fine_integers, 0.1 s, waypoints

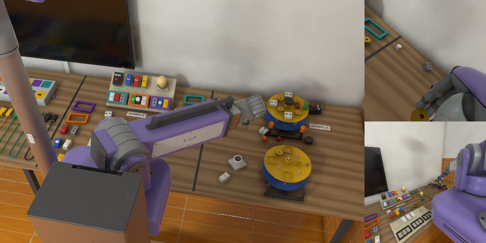R 505 -340 156, 0 0 -100, 100 1 0, 17, tips 15 31 122, 23 63 123, 6 61 122, -8 28 64, -17 31 57. Base. Camera -623 -305 1312, 68 13 -72, 19 -98 0
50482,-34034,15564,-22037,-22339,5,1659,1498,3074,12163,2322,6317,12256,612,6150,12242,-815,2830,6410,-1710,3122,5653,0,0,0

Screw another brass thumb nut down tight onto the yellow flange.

48122,-39624,15606,-17254,-26207,14,186,1506,4276,11763,2226,5628,12086,583,5467,11953,-858,2824,6259,-1614,3094,5792,29,-19,6
